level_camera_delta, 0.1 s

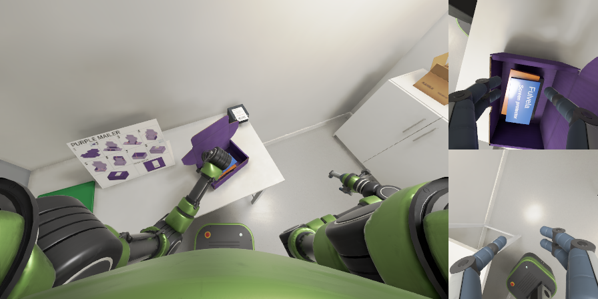R 548 753 253, 14 93 35, 68 16 -71, 54, tips 0 -36 145, 12 35 147, -12 35 147. L -64 788 334, 2 100 0, -69 1 72, 70, tips 0 44 146, 12 -43 147, -12 -44 147. Base. Head 0 60. Camera 906, 0 87 50, 100 0 0

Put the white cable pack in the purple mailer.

R500500500500500500501t500500500i500500500m500501500 L446501453500493500494t500498500i500503500m500503500 B500500500
